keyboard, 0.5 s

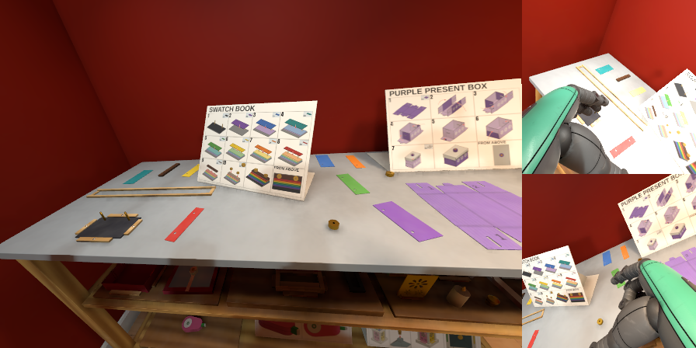R 314 -22 117, -79 47 39, 48 8 87, 68, tips 15 -11 123, 15 101 125, 6 44 75, -10 40 66, -22 39 60. L -303 -11 147, 55 57 62, 79 -9 -61, 96, tips 15 12 123, 21 -106 124, 4 -106 125, -13 -107 122, -28 -104 102. Base. Head 14 6. Camera 322, -4 46 89, 100 9 0

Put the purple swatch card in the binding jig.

R> a23 f36 w51 k10 q9 j31 x27 thumb 0 15 -5 index 0 -11 -8
